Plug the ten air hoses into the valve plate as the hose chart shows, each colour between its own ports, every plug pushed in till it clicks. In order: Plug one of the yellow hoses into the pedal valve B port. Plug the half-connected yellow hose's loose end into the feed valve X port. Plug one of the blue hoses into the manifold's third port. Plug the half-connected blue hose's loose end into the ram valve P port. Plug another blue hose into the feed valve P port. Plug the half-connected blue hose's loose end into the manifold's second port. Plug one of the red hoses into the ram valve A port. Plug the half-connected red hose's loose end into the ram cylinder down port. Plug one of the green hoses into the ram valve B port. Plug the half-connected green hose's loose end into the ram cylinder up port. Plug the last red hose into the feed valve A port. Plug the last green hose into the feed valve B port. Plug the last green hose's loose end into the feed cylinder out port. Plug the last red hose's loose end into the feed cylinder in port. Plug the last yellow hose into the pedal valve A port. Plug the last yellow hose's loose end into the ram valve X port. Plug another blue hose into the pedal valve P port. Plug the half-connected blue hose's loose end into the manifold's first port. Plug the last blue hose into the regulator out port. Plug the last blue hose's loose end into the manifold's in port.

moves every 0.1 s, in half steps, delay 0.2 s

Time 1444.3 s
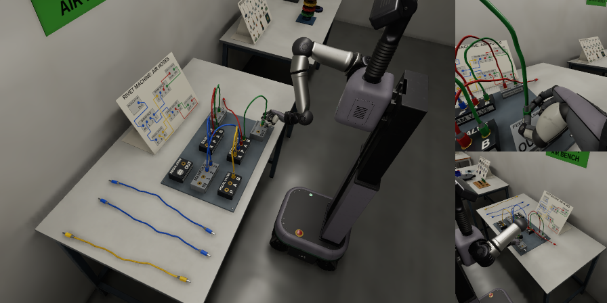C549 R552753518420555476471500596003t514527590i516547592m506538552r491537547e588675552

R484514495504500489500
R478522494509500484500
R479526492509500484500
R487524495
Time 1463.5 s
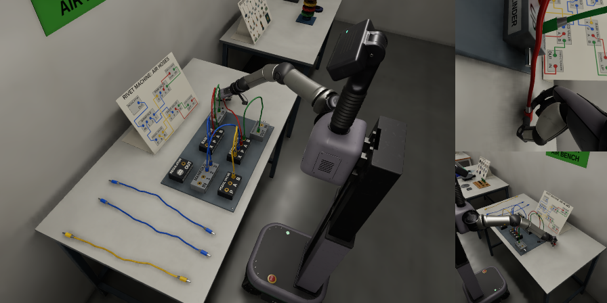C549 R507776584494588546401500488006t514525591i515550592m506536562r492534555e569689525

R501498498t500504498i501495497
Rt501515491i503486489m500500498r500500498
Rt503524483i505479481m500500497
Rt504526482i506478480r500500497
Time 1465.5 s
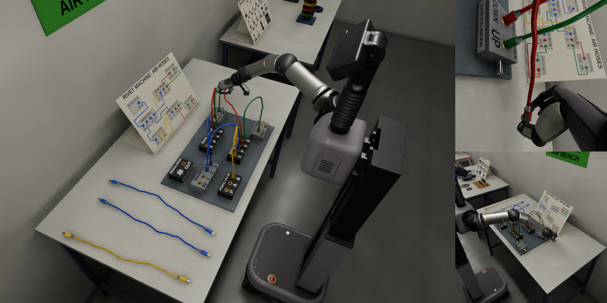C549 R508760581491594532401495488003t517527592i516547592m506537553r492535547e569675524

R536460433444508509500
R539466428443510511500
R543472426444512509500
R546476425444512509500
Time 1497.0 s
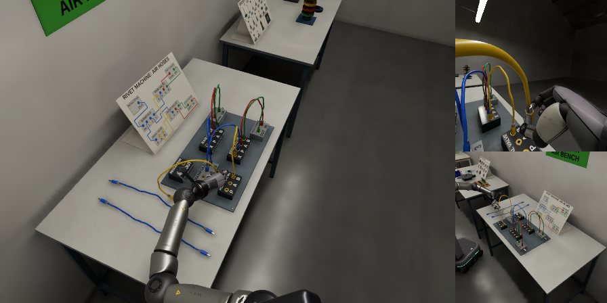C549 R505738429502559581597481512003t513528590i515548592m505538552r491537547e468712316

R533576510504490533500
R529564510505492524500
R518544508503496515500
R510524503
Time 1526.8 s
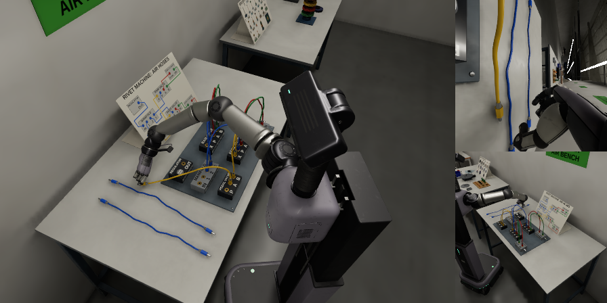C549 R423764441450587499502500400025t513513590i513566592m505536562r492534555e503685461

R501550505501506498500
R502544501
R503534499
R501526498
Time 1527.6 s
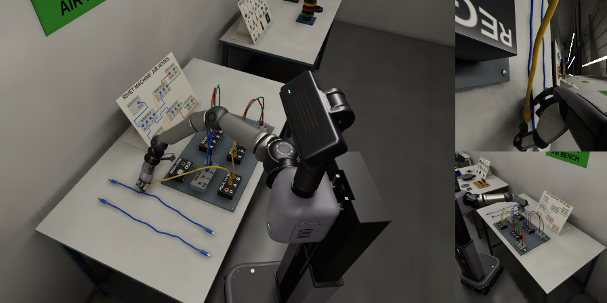C549 R423776442451587501498500400025t513513590i513566592m505536562r492534555e501693458

Rt500503500i500495499
R501498498t501504500
Ri501495500
Ri500495500
R501498498t500502500i501495500
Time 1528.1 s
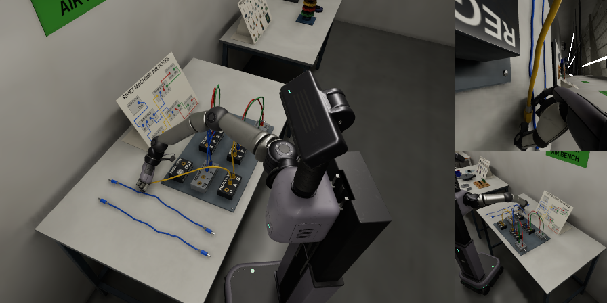C549 R423777442451587501498500400019t514517590i514561591m505536562r492534555e501693458

Rt500502500i501495500
Rt500504500i500495500
Rt500504500i500495500
Rt500504500i500495500
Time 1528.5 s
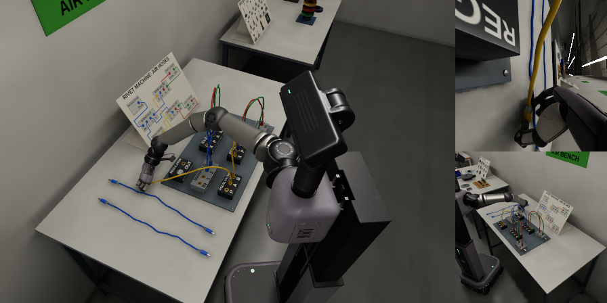C549 R423777442451587501498500400014t514519590i515555591m505536562r492534555e501693458

Rt501504500i501495500
Rt501504500i501495500
Rt500504500i500495500
Rt500504498i501496497
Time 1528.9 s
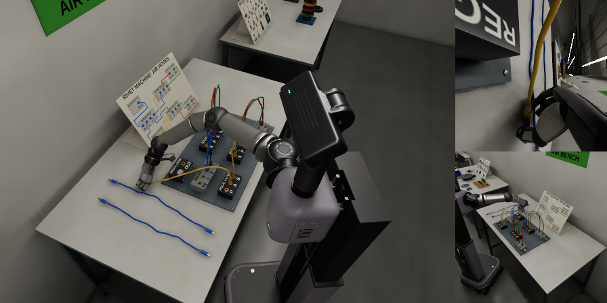C549 R422777442451587501498500400007t514524590i515549592m505536562r492534555e501693458

Rt501514492i503486490m500500498r500500498
Rt503524485i505479482m500500497
Rt503524485r500500498
R501498498t503521488i504481487m500500497r500500498
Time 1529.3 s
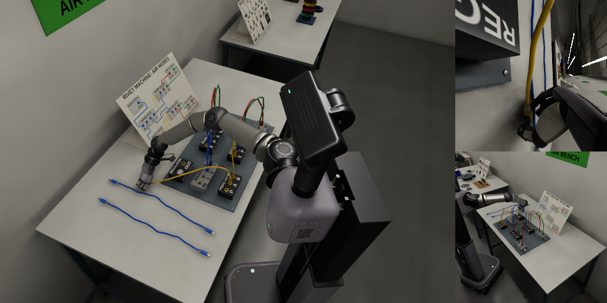C549 R422777442451587501498500400003t515526590i516547591m505536561r492534554e501693458

Rt502517491i503484490r500500498
Rt501512494i502488493m500500497r500500498
Rr500500498
Rm500500497r500500498
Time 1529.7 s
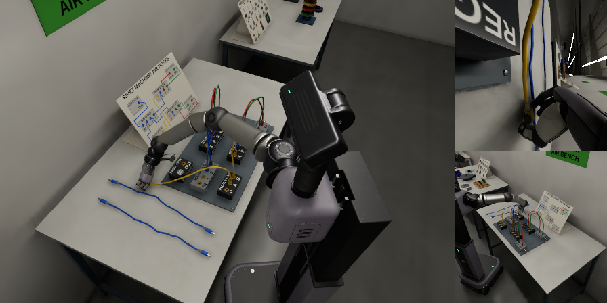C549 R422777442451587501498500400002t515527590i516547591m506537557r492534551e501693458

hold
Rm500500498r500501498
hold
hold
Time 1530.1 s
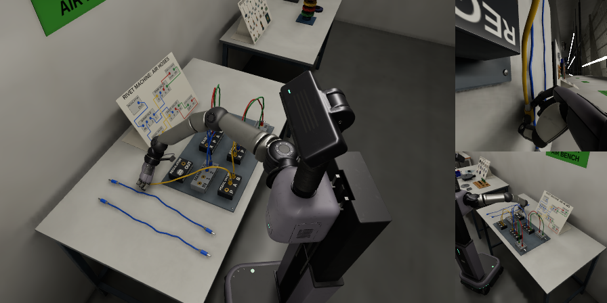C549 R422777442451587501498500400002t515527590i516547591m506537554r492534549e501693458

R501478498m500501499r500501499
R501454498
R501418498
R503392499
R503372499503498499500e527412513
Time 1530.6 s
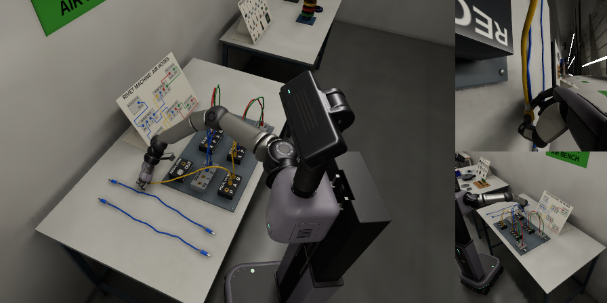C549 R422773442451587501498500400003t515527590i516547591m505537553r492536548e502689460

R504362498506496497500
R505362499512492491500t501513493i502486491
R510368503516488484500t502516492i503484489
R519380511522482478500t503519489i504482486
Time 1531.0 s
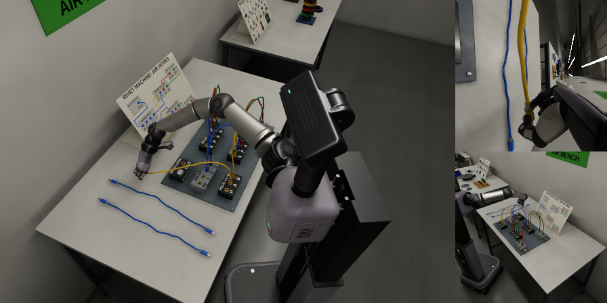C549 R422752442451587502499502400003t515527590i516547591m505538553r492536547e506674461

R532392521524480475500t503521487i504480484
R547408530526476471500t503523485i505478482
R560424537528474468500t503525483i506477480
R569446545527472465500i506477479
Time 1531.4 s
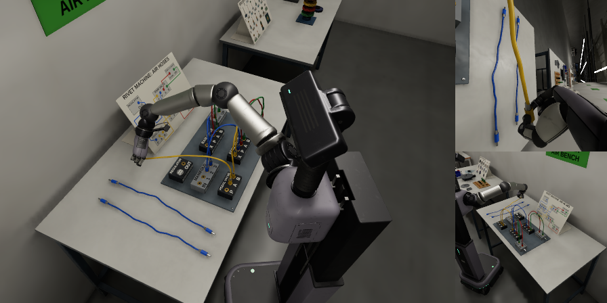C549 R427731445462592509512515402002t515527590i516547591m506538553r492536547e507662457

R574464548527474462500
R578480552528476461500
R580490553527478458500
R579496555528478456500
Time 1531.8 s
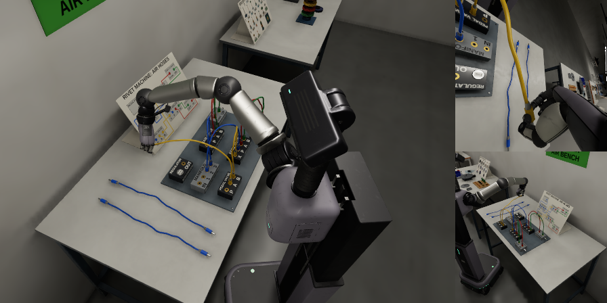C549 R438724452477596518528524407002t516528590i516547591m506538553r492536547e509656454

R579500555528480456500
R577502554527480453500
R577502551527482453500
R574502552528482452500
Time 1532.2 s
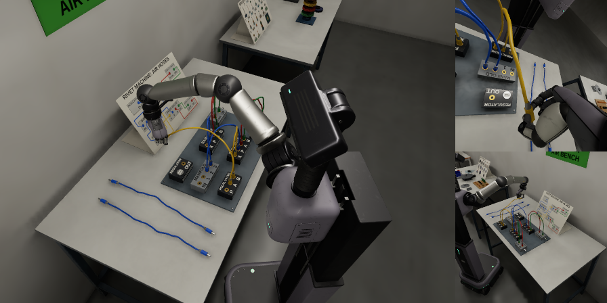C549 R453723463499594533547530417002t516528590i515547591m506538553r492536547e508654452

R572502551528484452500
R570500550526482451500
R569500549525482450500
R567506548525480450500
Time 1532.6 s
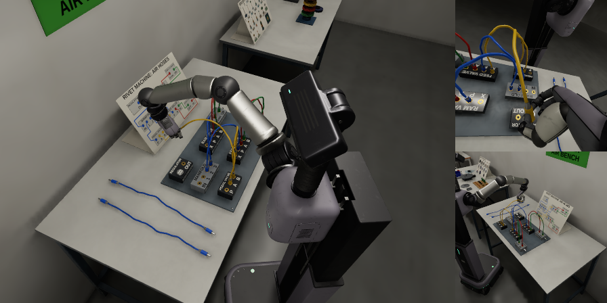C549 R464724472518587547561528425002t516528590i515547591m506538553r492536547e505654449

R566514550525480450500t502523484i506477480r500501499
R562532548522480450500t501521487i505479483
R558550543518482453500t500517491i504482487m500501498r500501498
R551574539513484457500t499512494i503486490
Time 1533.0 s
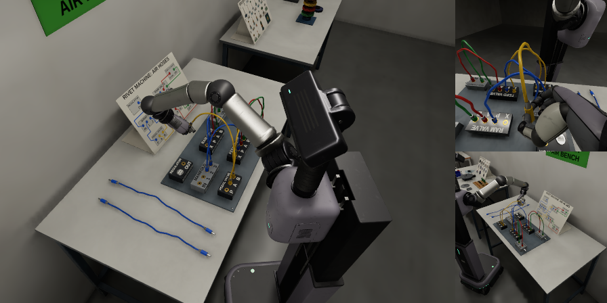C549 R476725481535571561575517436002t517528590i516547591m506538553r491536547e502657447

R544592532509486464500t499511495i503487492m500500499
R533602524505492475500i503487491m500500501r500500501
R521602515
R515590506t500515492i503485489
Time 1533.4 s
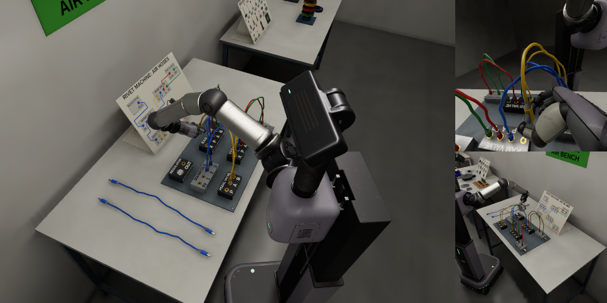C549 R485739488545556570583501445003t515527590i515547592m506538551r492537546e495669446

R508572502t501518490i504483487
R505544499t502520488i505481485
Rt501516491i504484488
Rt500512494i503488491
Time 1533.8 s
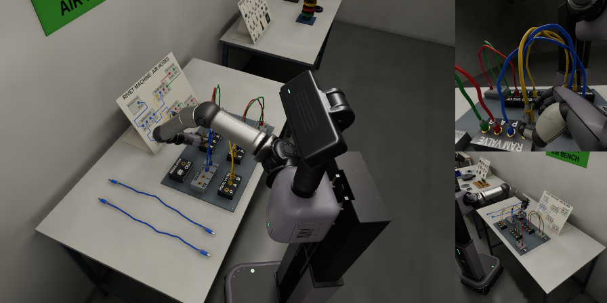C549 R486751490546555570583500445003t515527590i516546591m505538552r491537547e493680446

Ri503488492
hold
hold
R511506509500500496500
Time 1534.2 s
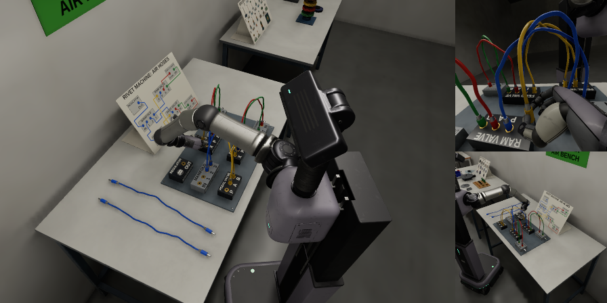C549 R486753489546555570584500445003t515526590i516547591m505538552r491537547e492681446

R519516518500500493500
R524526526502500489500
R522530522501498491500
R515528514500498493500
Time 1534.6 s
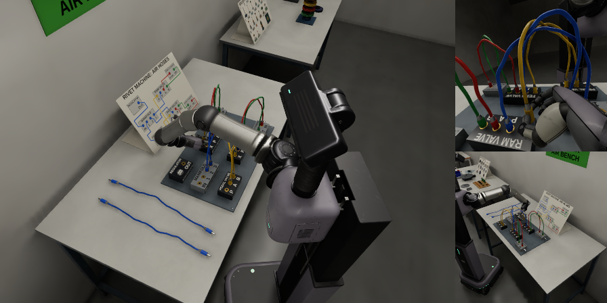C549 R488755491547554570583498445003t515526590i516547591m505538552r491537547e493684447

R509522505
R504514500
R503510499
R501508498
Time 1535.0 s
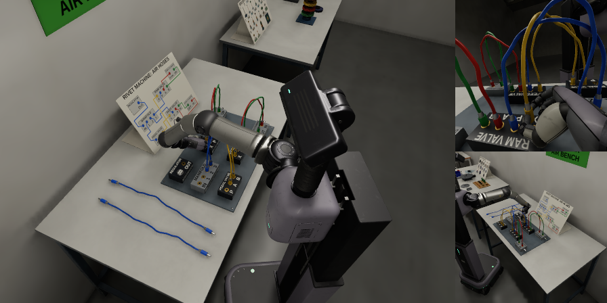C549 R490760494549552570584494445003t515526590i516547591m505538552r491537547e492689447

R504506498
R501504498
R498502499
R498504499
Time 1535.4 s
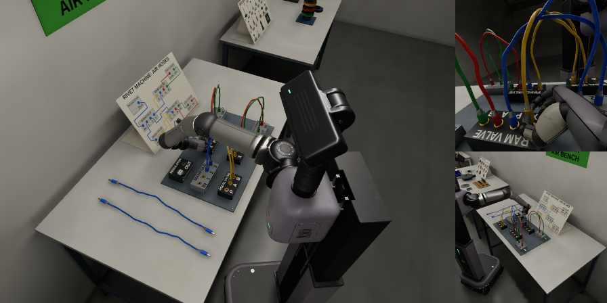C549 R490761494549552570584494446003t515526590i516547591m505538552r491537547e492690447

R499504497
R501504498
Rt500515493i503485489
Rt501518491i504483487r500499500
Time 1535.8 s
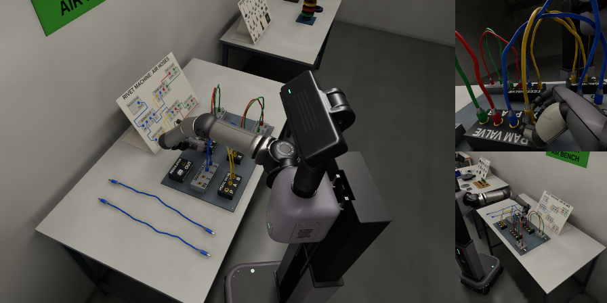C549 R490762494549552570584494445003t515526590i516547591m505538552r491537547e492691447

Rt502520488i505481484
Rt502522487i505479482
Rt503524484i506477479
R501502498498500503500t503525483i506477478
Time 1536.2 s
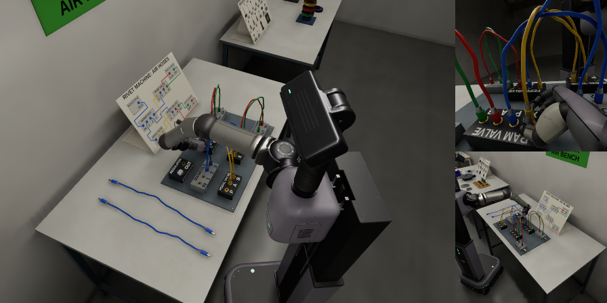C549 R490762494549552570584494446003t515527590i516547591m505538552r491536547e492692447

R499506497490502510500
R499508497481502517500
R499510497476502521500
R498510496479506520500
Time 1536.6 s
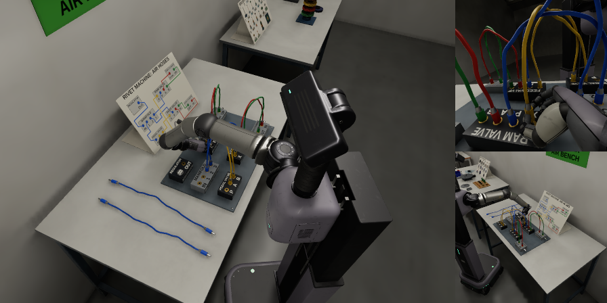C549 R490763494547557567583495445003t516527590i516547592m505538552r491536547e493690448

R495510497487514514500
R495508497493518508500
hold
hold
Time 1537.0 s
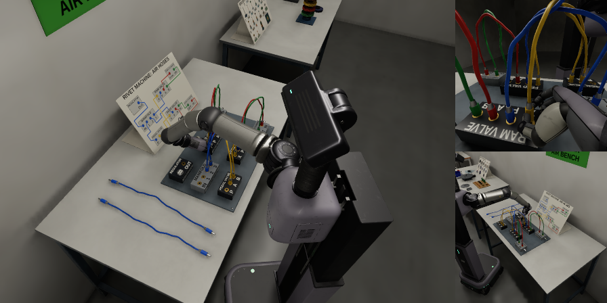C549 R491764493545566560581497442002t517528590i516547591m505538552r491536547e495688452

hold
hold
R498502499t500514493i503486490
R500498500500498500500t499500500i500499500
R494492499500490500500t500498500i500501500
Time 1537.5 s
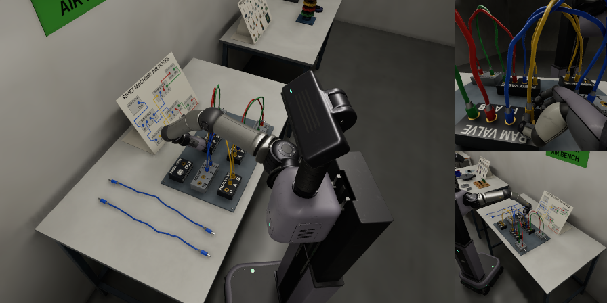C549 R491764493547567558579497438002t517528590i516547591m505538552r491536547e496688452

R490488497500484500500t500497500i500502500
R492488498500484500500t500497499i500503499
hold
Rt501500500i500502500
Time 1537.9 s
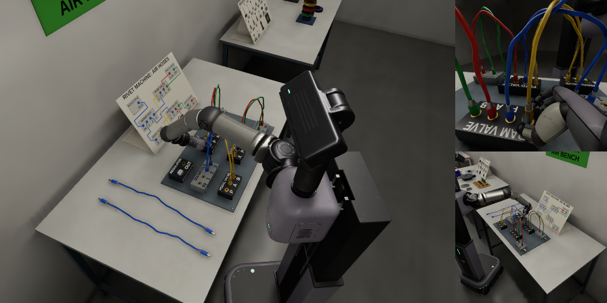C549 R489763493544567560582497443007t517525590i515550592m505538552r491536547e495685451

Rt500501500i500501500
R501498498
hold
hold
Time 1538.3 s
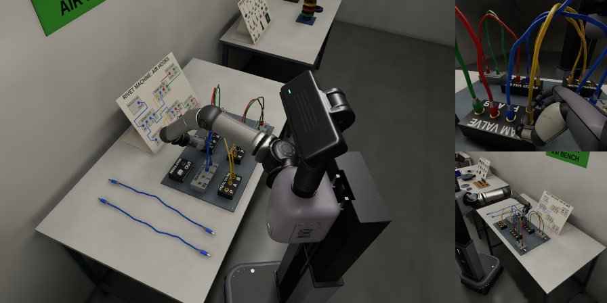C549 R489762494542567561584497445008t517524590i515552591m505538552r491536547e495685451

Rt498504501i500496500m500498510r500498509
hold
Rt498504501i499500500
R501498498t499499500i500499500
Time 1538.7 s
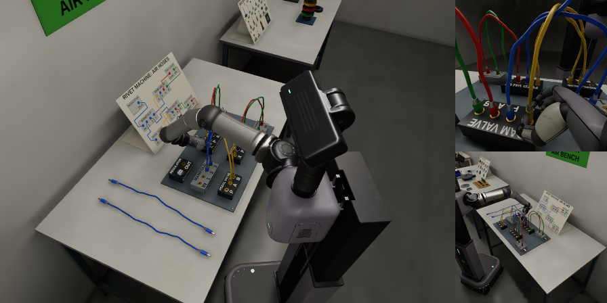C549 R489762493542567561584497445004t515527590i515550592m506536560r492534553e495685451

Rt501509495i502489494m500500499r500500499
Rt503519488i505480486m500500497r500500497
Rt504525482i506476480
Rm500500497r500500498
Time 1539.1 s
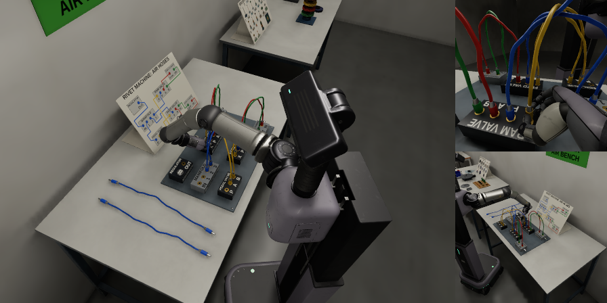C549 R489762493542567561584497445002t515528590i515550592m506536561r492534554e495685451

R501500498t504525482i506475480m500500497r500500498
R501504498i506475479r500500498
R501506498m500500497r500500498
R501506498
